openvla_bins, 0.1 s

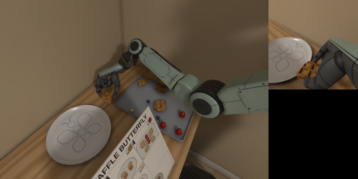R -133 25 652, -12 94 31, -98 -16 13, 32, tips 20 21 149, 19 91 150, 8 53 79, -13 50 70. Base. Camera 593, 2 -67 -74

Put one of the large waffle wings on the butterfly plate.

111 133 123 128 137 139 37 128 128 128 128 128 128 128 128 128 128 128 128 128 128 128
